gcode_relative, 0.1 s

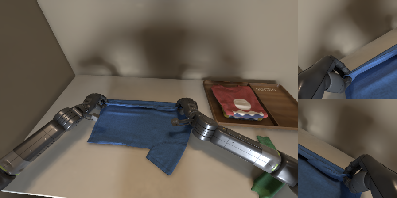R 556 -100 809, 46 22 -86, 87 5 48, 0, tips 16 45 122, 22 59 126, 4 57 124, -12 51 122, -27 54 109. L 549 293 808, 47 -21 -86, -88 3 -48, 0, tips 17 -47 121, 21 -59 126, 4 -54 124, -12 -51 122, -28 -53 109. Base. Head 6 41. Camera 119 9 1330, 69 7 -72, 10 -100 -1

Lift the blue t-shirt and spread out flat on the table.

T1 G91 G1 X-1.0 Y-0.5 Z-0.5
